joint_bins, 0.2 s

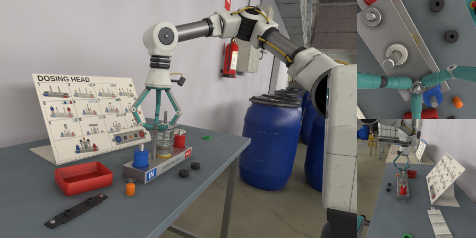R joints 134 20 -125 93 -54 71 114, 523 -4 112, 0 0 -100, -54 84 0, 16, tips 0 -13 166, 13 7 167, -13 7 167. Torso joints 255. Base. Camera 113 584 308, 48 -85 -19, -86 -51 9

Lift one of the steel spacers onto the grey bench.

131 129 130 126 131 132 127 1 128 128 128 128 129 128 128 128 128 128 128 128 128
